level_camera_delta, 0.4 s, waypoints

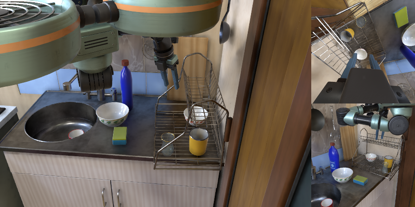R 62 505 971, 20 96 21, -80 4 59, 38. Camera 809, 0 52 85, 100 0 0

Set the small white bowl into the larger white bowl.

R522629598511475472496
